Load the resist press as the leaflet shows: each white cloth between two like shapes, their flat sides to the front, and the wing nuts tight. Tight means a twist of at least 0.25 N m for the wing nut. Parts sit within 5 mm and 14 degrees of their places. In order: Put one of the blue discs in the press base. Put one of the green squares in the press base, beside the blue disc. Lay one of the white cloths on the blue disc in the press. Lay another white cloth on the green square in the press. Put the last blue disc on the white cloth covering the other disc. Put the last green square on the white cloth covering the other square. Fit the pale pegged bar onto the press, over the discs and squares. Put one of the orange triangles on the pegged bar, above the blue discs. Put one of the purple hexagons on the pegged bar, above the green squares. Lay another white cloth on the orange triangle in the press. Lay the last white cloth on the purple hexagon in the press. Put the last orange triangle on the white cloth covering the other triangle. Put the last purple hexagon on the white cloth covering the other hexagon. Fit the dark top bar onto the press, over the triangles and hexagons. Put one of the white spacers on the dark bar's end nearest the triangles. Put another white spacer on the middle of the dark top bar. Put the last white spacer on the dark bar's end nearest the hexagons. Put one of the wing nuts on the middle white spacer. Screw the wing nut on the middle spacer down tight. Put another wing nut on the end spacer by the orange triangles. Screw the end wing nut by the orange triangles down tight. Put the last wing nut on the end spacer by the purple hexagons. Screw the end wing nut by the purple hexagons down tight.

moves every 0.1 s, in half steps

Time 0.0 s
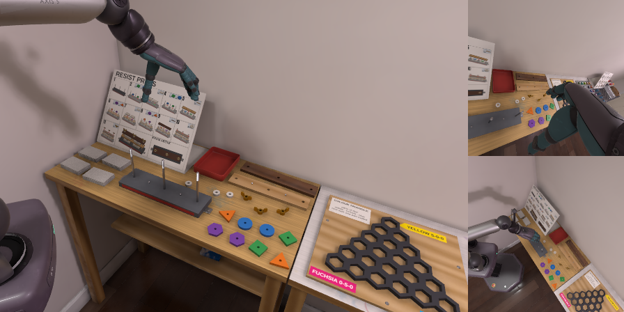C534 R463579426500600500591500542096t515488623i521606624m504606625r487607622l472604602e389519339

R500498497
R500494497
R500484497e500484500
R500468497e500468500
R500450497e500452500
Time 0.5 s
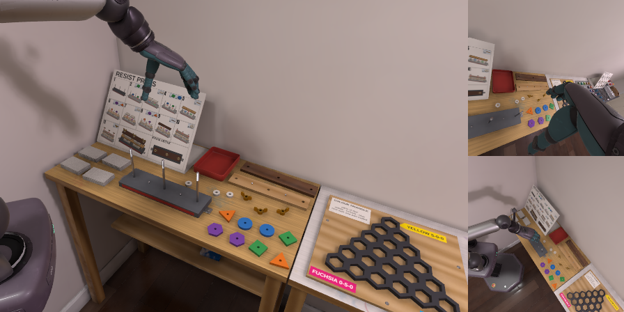C534 R463577426500600500591500542096t515488623i521606624m504606625r487607622l472604602e389518339

R500434497e498446499
R500430497e498444499
R500434497e498444499
R500442497e500444500
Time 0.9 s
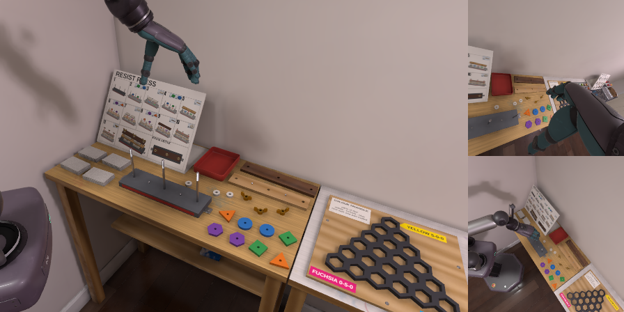C534 R463566426500600500591500542096t515488623i521606624m504606625r487607622l472604602e389509339

R500446497e500444500
R500444497e500444500
R498444496e500444500
R498442496e500444500
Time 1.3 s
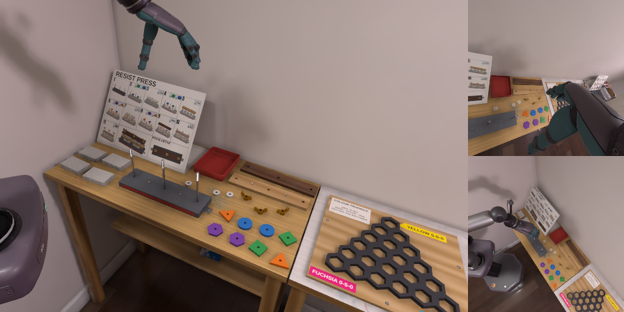C534 R463558426500600500591500542096t515488623i521606624m504606625r487607622l472604602e389500339

R498444496e500444500
R500450497e500444500
R500462497e502450501
hold
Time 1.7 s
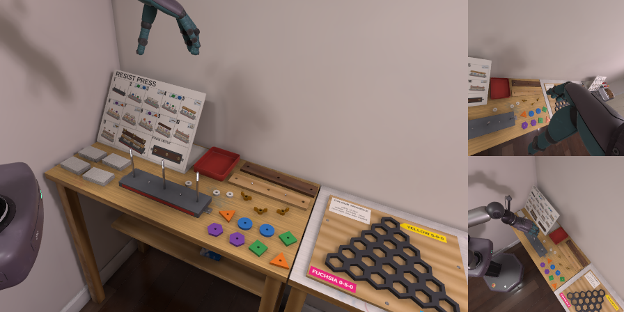C534 R463550426500600500591500542096t515488623i521606624m504606625r487607622l472604602e389491339

hold
hold
hold
hold
B502498505
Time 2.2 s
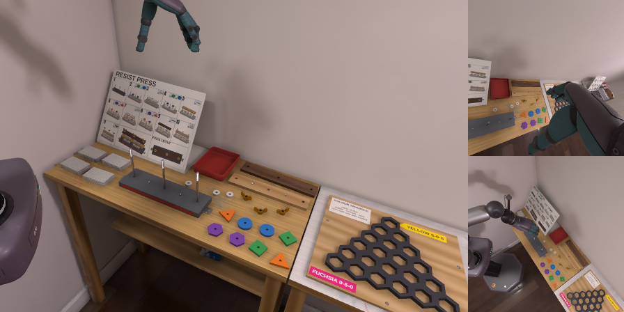C534 R463549426500600500591500542096t515488623i521606624m504606625r487607622l472604602e389489339

B505495515
B510491528
B515487540
R503500497 B520483551
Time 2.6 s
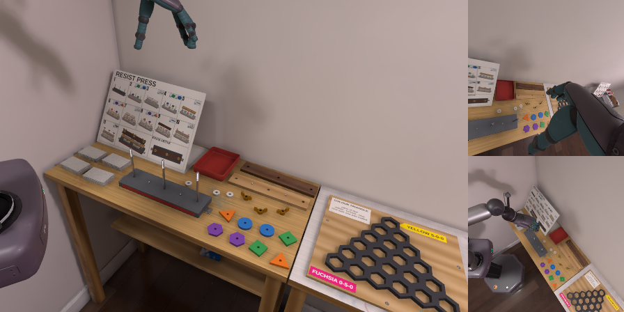C534 R460548431500600500587500548096t515488623i521606624m504606625r487607622l472604602e393489338

B524480560
B527477568
B529476575
B531475579
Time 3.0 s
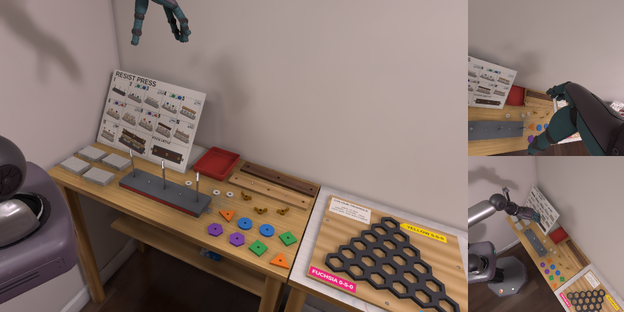C534 R454549443500600500575500566096t515488623i521606624m504606625r487607622l472604602e406489338

B532475581
B531474580
B530475577
B528477572
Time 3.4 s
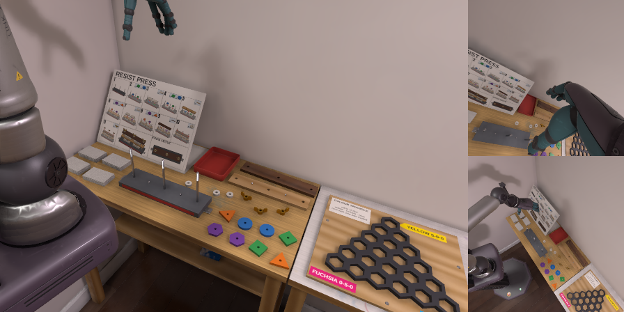C534 R445549453500600500560500580096t515488623i521606624m504606625r487607622l472604602e421489341

B526479566
B522482558
B518485547
B513488535
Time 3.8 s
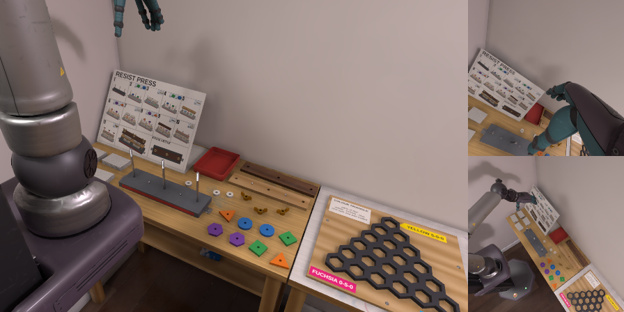C534 R435549461500600500544500590096t515488623i521606624m504606625r487607622l472604602e431489346

B509492523
B504496511
hold
hold
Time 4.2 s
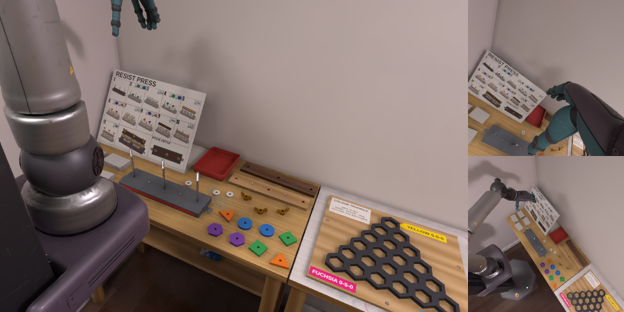C534 R433549462500600500541500591096t515488623i521606624m504606625r487607622l472604602e434489347

hold
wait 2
Rr500499500
Ri501500500m501500500r500482501l500495503
Ri502500500r501452490l503467506
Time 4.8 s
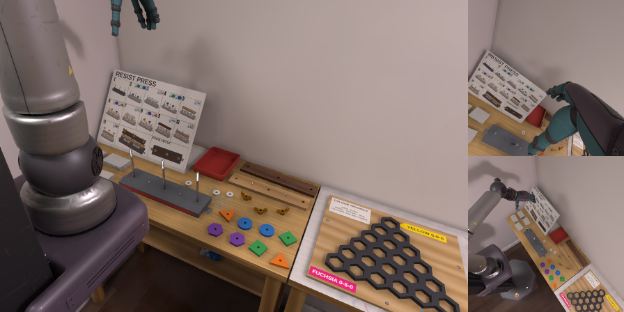C534 R433549462500600500542500591096t515488623i521606624m504606625r487601622l472603603e434489347

Ri502500500m502500500r502439461l507440489
Rr502459450l507445459
Rr501485464l502474455
Rr501498482l501496472
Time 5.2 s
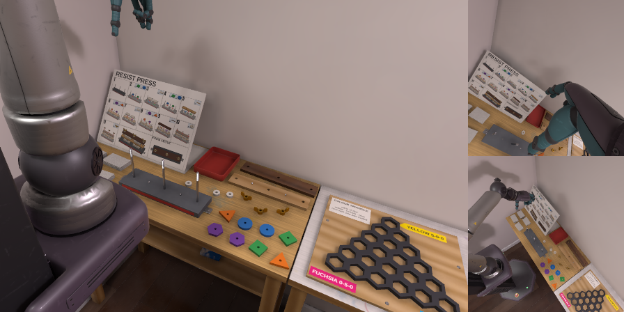C534 R433549462500600500542500591096t515488623i523606624m506606625r490541574l479538570e434489347

Rl500501493
R502498498t500504501i500494501m500495500r500500495l501500496
R505484495t500512501i500485501m500488500
R511472492t500512501i500486501m500488500
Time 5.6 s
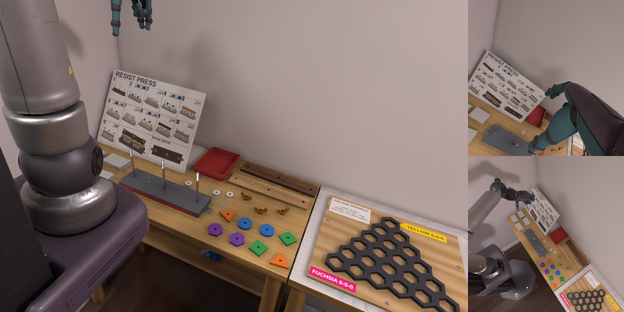C534 R433549462500600500542500591096t515491624i523601625m506603625r490540566l479539561e434489347

R531494482t500513500i501489500m500488500
R555534469t500512500i501491500m500488500
R576574459t500506500i500497500m500494500
R587592455t500505500i500496500m500495500
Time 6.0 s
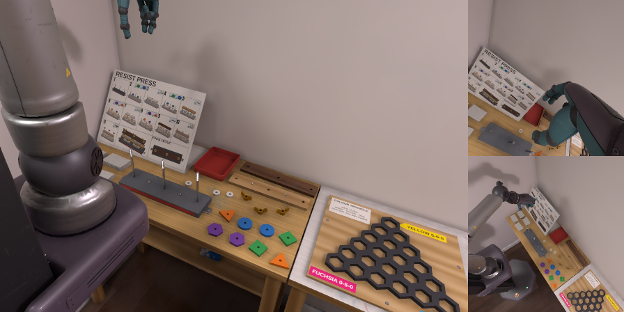C534 R440551458500600500541500591062t515508624i524585626m506586625r490540566l479539559e434490344

R590600452t500506500
R592602450t500503500i500498500
R590604450t500508500i499496500m500495500
R590604450t500499500i500500499m500499500
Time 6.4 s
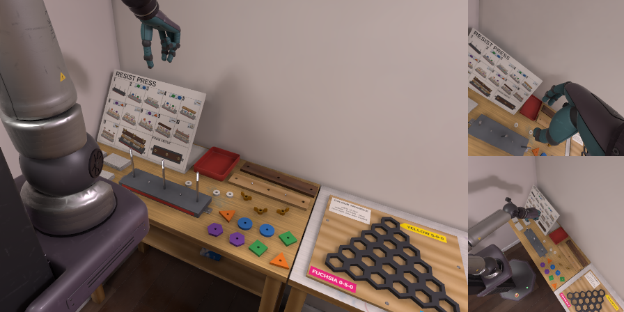C534 R454567451500600500541500591054t515513624i524582626m506582625r490540566l479539559e433490341

R590604452i500501500
R592604452
R592604452
R590602452
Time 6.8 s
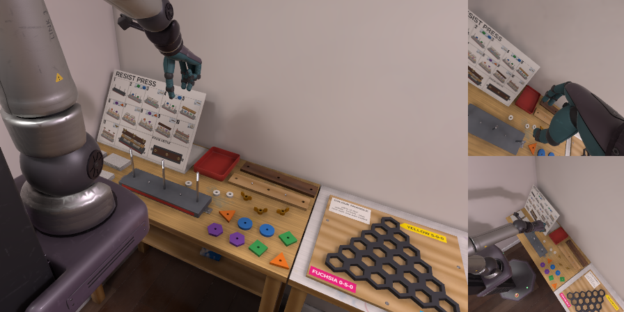C534 R468584444500600500541501591056t515512624i524583626m506582625r490540566l479539559e433490345

R585594453
R577586457
R574580459
R570578462
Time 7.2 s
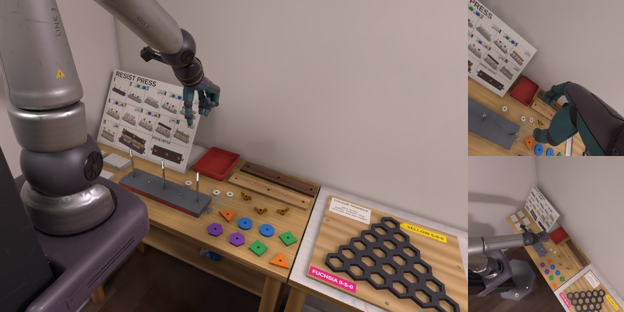C534 R481598437499600500541501591056t515511624i524583626m506582625r490540566l479539559e435490355

R570576464
R572580462
R576584459
R581590458
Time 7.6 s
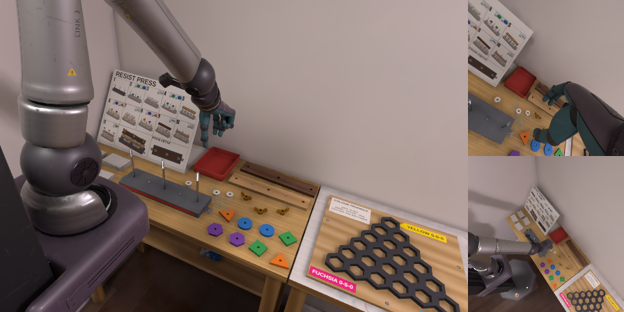C534 R492611431499600499542501591056t515511624i524583626m506582625r490540566l479539559e444491366

R585594455
R589598454
R590602452502500498500
R592602452
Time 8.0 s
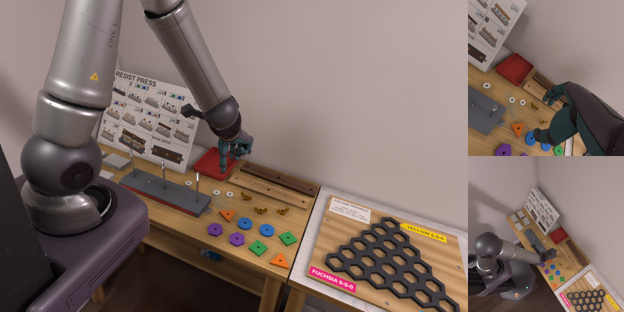C534 R505627425499600500542501591056t515511624i524583626m506582625r490540566l479539559e461498377

R590602452502500498500
R590602452
R590602450
R588602450
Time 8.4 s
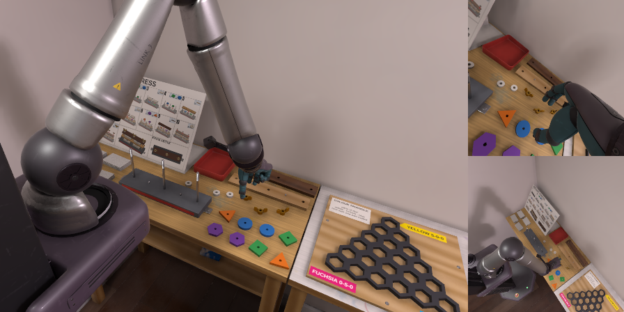C534 R520643417500600500542500591056t515511624i524583626m506582625r490540566l479539559e478511386

R588602450
R581598454
R568584460
R548564472
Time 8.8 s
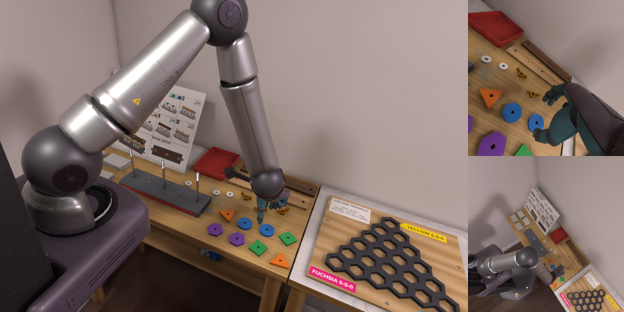C534 R533659410500600500542500591056t515511624i524583626m506582625r490540566l479539559e493526389

R525538483
R511518492
hold
hold
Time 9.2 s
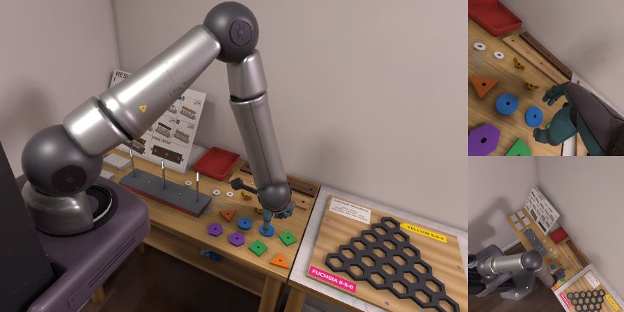C534 R537664408500600500542500591056t515511624i524583626m506582625r490540566l479539559e497531389

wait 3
R498498498
hold
hold
R496512501
R494528503
R495542505
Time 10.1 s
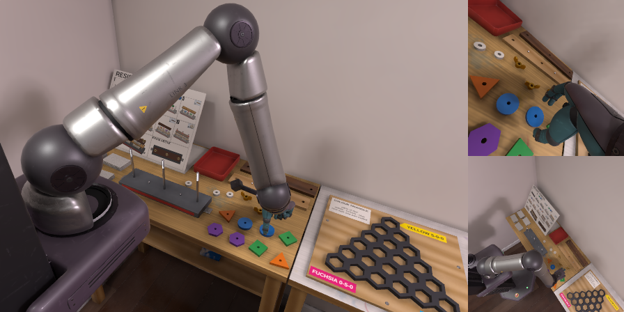C534 R537665408500600500542500591056t515511624i524583626m506582625r490540566l479539559e498532389

R496546503
R498538500
R498528498
hold
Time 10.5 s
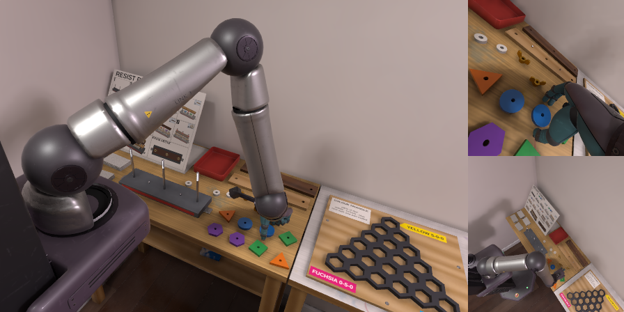C534 R536672409500600501542500591056t515511624i524582626m506582625r490540566l479539559e500538391

R498510498
hold
Rm500501500
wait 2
R497504496t500513500i500488500m500489500
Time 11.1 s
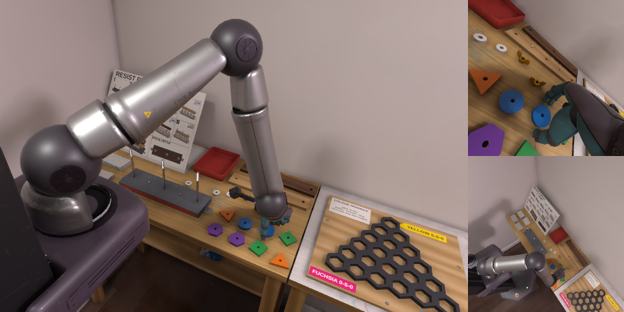C534 R536672409500600500542500591057t515510624i524582626m506582625r490540566l479539559e501538391

R497500496
R497498496m500490500
Rt500499500m500499500
Rt500503499i500498499m500498499
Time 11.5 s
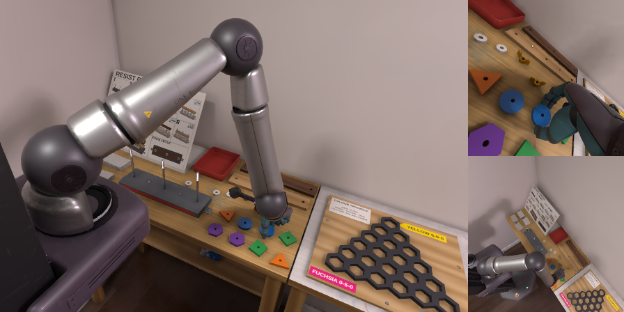C534 R536672409500600500542500591042t515516625i524572626m506573625r490540566l479539559e500538391

Rt500507499i499497499m500497499r500500497l500500498
Ri500498499
Rt501509499i500497500m500497499r500500497l501500497
Rm500496499r500500497
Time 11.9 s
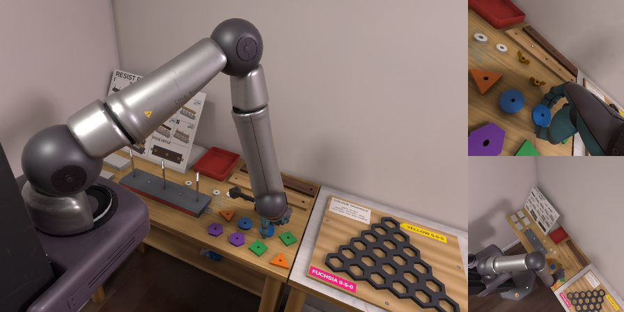C534 R536672409500600500542500591040t515517624i524573626m506572625r490540562l479539557e500538391

Rl501501498
Ri499496499r500500497l500500498
hold
R498494500t500507499r500501498l500501498
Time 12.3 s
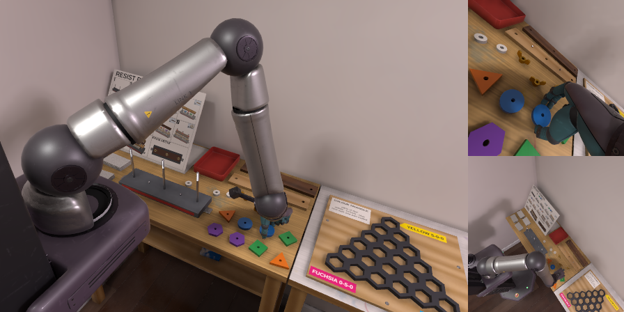C534 R536672409500600500542500591040t515517624i524572625m506572625r490540559l479539554e500538391

R498484500
R498470498
R500454498r500501499l500501499
R498456498
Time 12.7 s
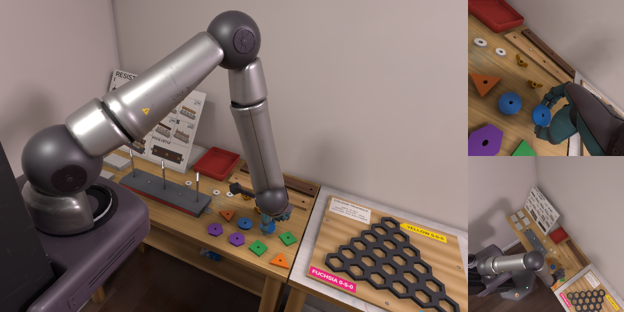C534 R536667409500600500542500591040t515517624i524572625m506572625r490541558l478541553e499534390

R498468498
R498484498r500501499
hold
hold
hold
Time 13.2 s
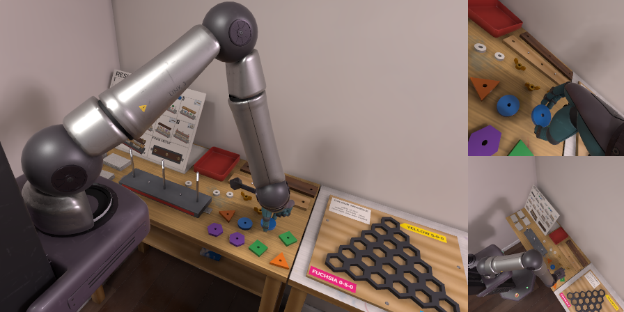C534 R536664409500600500542500591040t515517624i524572625m506572625r490542557l478541552e497531390

R500468498
R498434498
R492394502
R481372506
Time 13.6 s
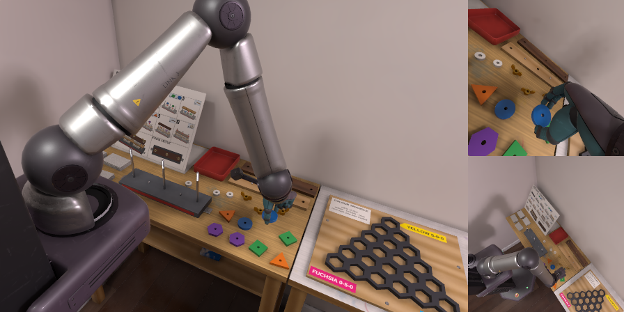C534 R536654409500600500542500591040t515517624i524572625m506572625r490542557l478541552e493525388

R454372517
R426384531
R398416542
R377442550
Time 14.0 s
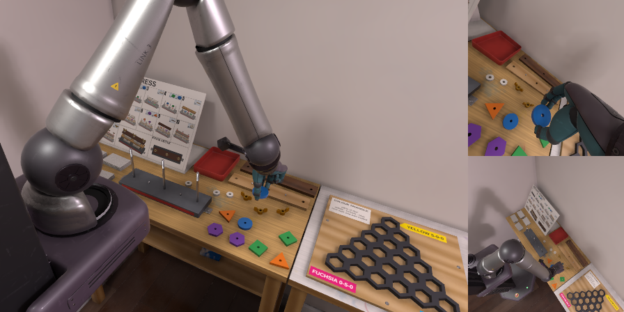C534 R525637414501600500542499591040t515517624i524572625m506572625r490542557l478541552e478509384

R366466555
R360476556
R358482556
R358484556
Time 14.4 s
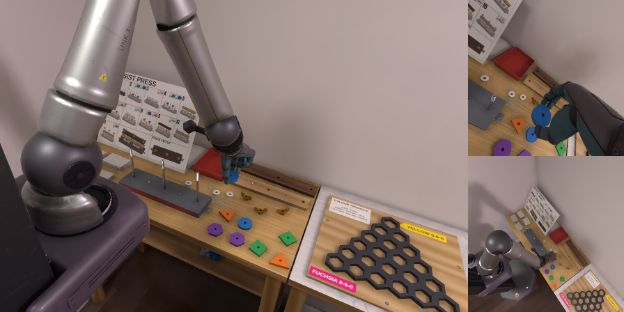C534 R503633423500600500542499591040t515517624i524572625m506572625r490542557l478541552e463501383

R358484556
R358484556
R358484556e402482507
R362484555e401486505
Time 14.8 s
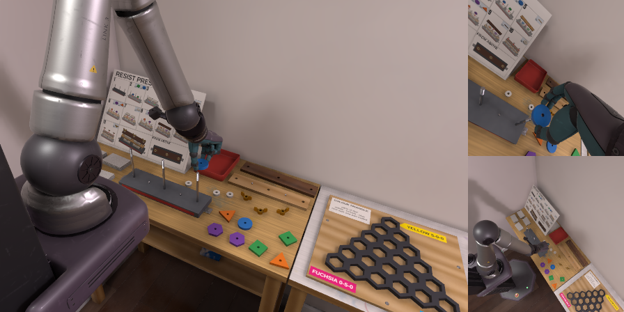C534 R481630433501600500542500591040t515517624i524572625m506572625r490542557l478541552e448498385

R375486549e407492502
R390488542e405496502
R401490537e397504506
R403490537e383510506
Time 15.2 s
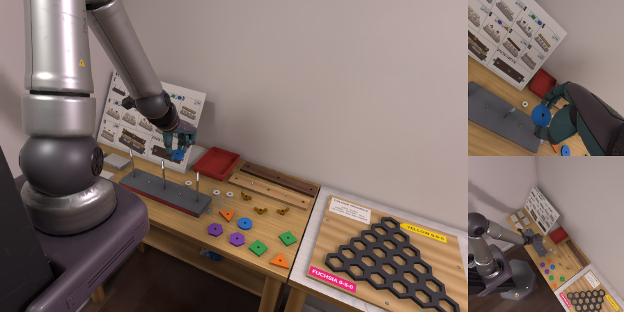C534 R463629440500600500542500591040t515517624i524572625m506572625r490542557l478541552e432497386

R402492539e372516502
R398500542e367528506
R394526543e358550524
R400558540e352578547
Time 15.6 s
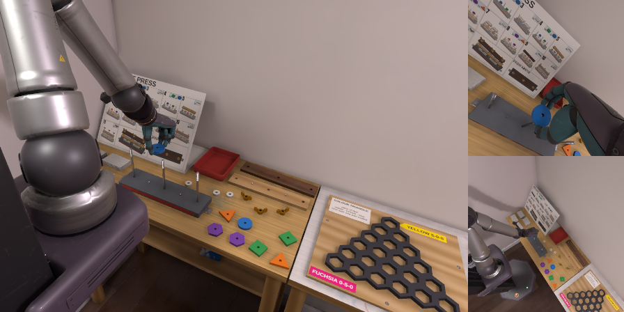C534 R449629446500600500542500591040t515517624i524572625m506572625r490542557l478541552e412501387

R425596531e354612577
R453624519e363642592
R479636506e376666593
R492632500e391672576
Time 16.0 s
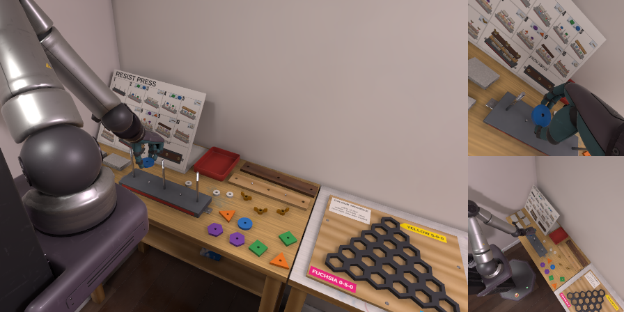C534 R439646451501600500542500591040t515517624i524572625m506572625r490542557l478541552e390520401

R499608496e412652552
R501578496e436616529
R501544496
hold
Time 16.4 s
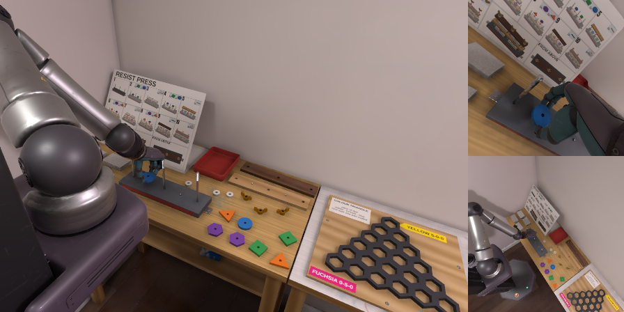C534 R438662450500600500542500591040t515517624i524572625m506572625r490542557l478541552e378541407

hold
R502500498
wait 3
R502498498
R504498497
hold
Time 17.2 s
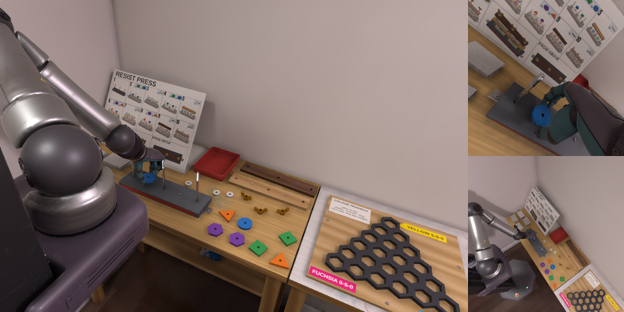C534 R439662450500600500542500591040t515517624i524572625m506572625r490542557l478541552e377542408

hold
hold
R502508498
R500516500e486528503
R500524500e480542504
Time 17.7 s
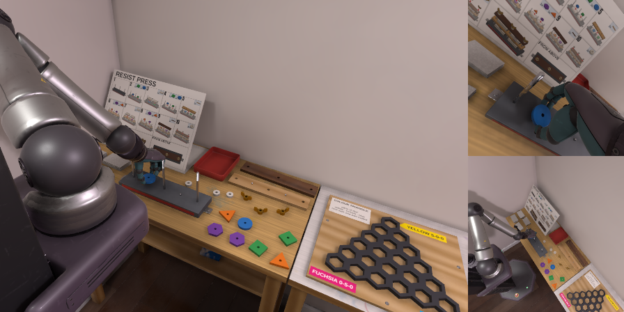C534 R439662450500600500542500591040t515517624i524572625m506572625r490542557l478541552e377544408

R500524500e476544501
R502518500e482534500
Re492520500
hold
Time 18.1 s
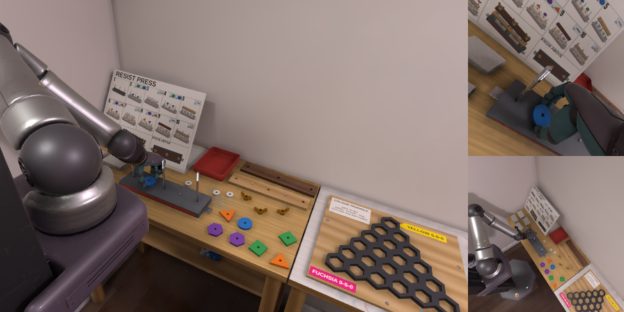C534 R439666451500600500542500591040t515517624i524572625m506572625r490542557l478541552e374549408

hold
hold
R500498498t500506499i500498500
R500496498t500502500i500499500m500499500e491506494
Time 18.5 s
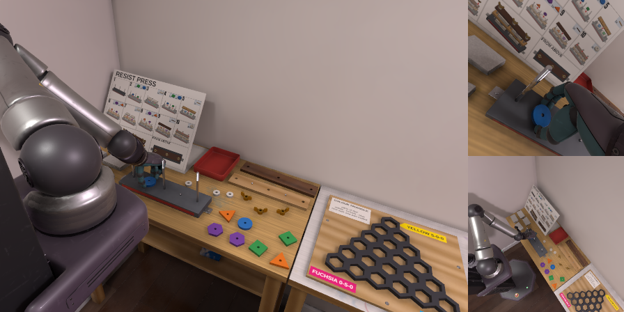C534 R439666451500600500542500591040t515517624i524572625m506572625r490542557l478541552e374549408

Rt500499500i500501500m500501500
R502494498t500497500i500503500m500503500
R502478498t500495500i500505500m500505500e491490485
R502454498t500492500i500509500m500510500r500499504l500499502e491470473
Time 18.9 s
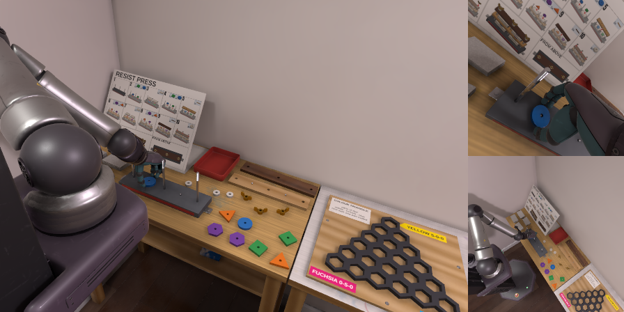C534 R439665451500600500542500591049t515513624i524577626m506577625r490542557l478541552e373550407

R502418498t500496500m500508500l501498505e489442453
R501386496e503404440
R505364493m500501500r500500502l500500503e529366431
R514358487r500500502l500500502e561340425
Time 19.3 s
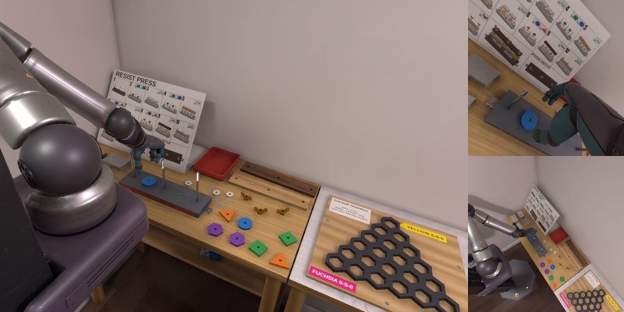C534 R439647451500600500542500591058t515510624i524583625m506583625r490541562l479540557e373537399

R537370472500502500500l500500502e583346433
R567390456500504500500r500500502e589372446
R594428437500506500500r500500502e574422484
R612466425500508500500r500500502e558472523
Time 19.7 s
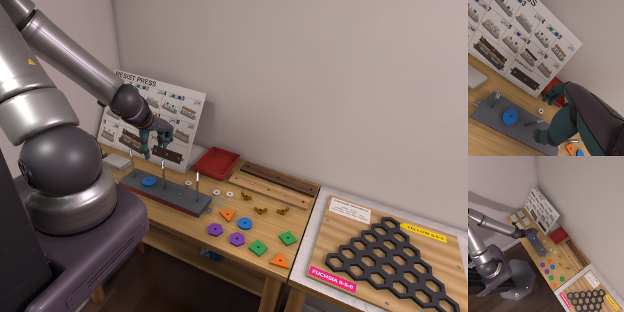C534 R449631444500600501543499590058t515510624i524583625m506583625r490541564l479540559e386516391

R621494418500510500500e547510562
R624510417500512500500r500499501e551532586
R626514414500514500500e564540600
R626516414500516500500e583546604
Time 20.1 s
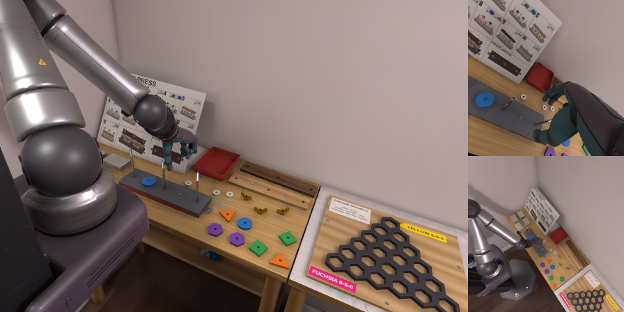C534 R466632433500600500548499588058t515510624i524583625m506583625r490540566l479540559e394518402

R626516414500518500500e611536599
R626516414500518500500e631534589
R628516414500518500500
R628516414500516500500
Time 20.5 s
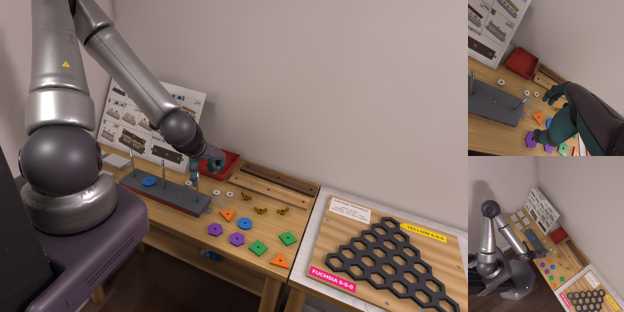C534 R489635418500600500557500582058t515510624i524583625m506583625r490540566l479540559e413524417

R626516412500516500500
R626518412500516500500
R626518412500514500500
R624524415500514500500
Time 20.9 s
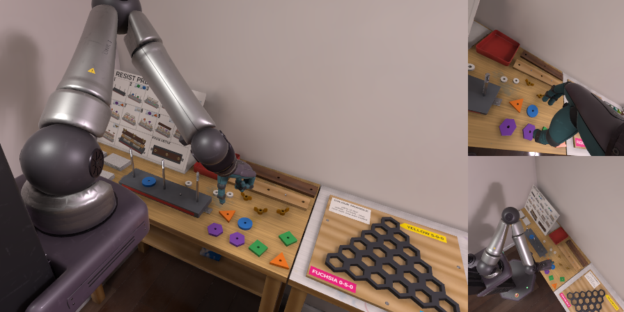C534 R509638405500600500564500577058t515510624i524583625m506583625r490540566l479540559e438532425

R619538418500512500500
R608560426500510500500
R586590440e635600500
R561612458e609612503
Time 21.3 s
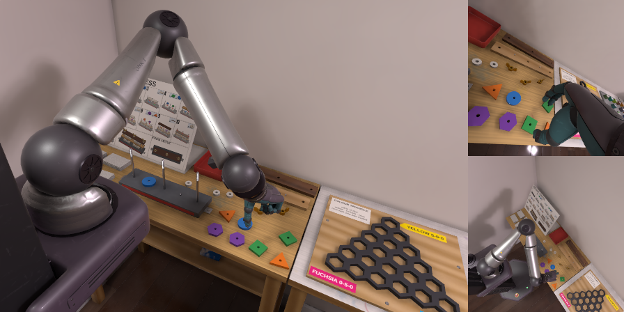C534 R525648394500600500568500574058t515510624i524583625m506583625r490540566l479540559e462543426

R532612475
R514598487
R503564493
hold
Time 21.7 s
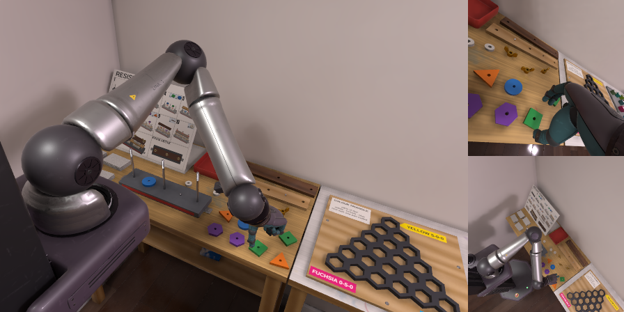C534 R528662392500600500568500574058t515510624i524583625m506583625r490540566l479540559e473557426

hold
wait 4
R498500500
hold
hold
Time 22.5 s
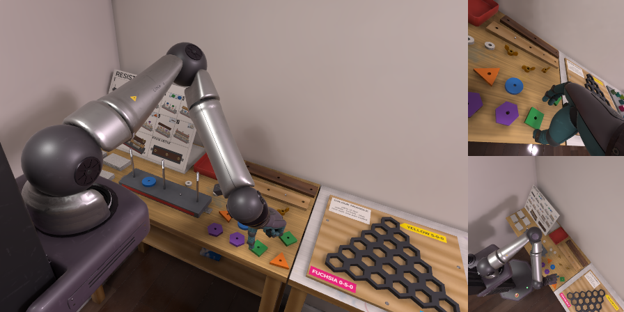C534 R528663392500600500568500573058t515510624i524583625m506583625r490540566l479540559e473559426

hold
R498522498502502500500t500501500
R498544498502504500500t501505500i500498500m500498500r500500499
R498554498t500503500m500497500r499500500
